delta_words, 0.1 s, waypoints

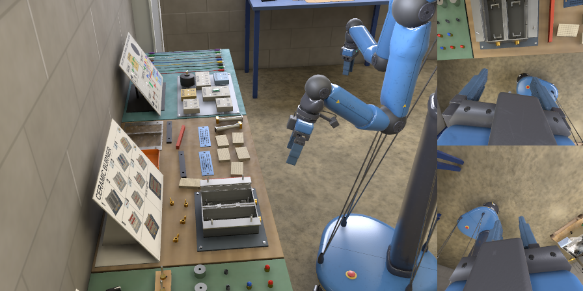R 617 921 2012, 0 100 0, 58 0 82, 38. L 211 789 1128, -28 95 -9, 15 14 98, 94. Base. Camera 1841, -1 56 83, 100 2 0

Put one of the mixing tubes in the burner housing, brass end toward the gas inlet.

R left 2 near 1 tipaway 0 L left 1 down 1 tipaway 0 B534518568
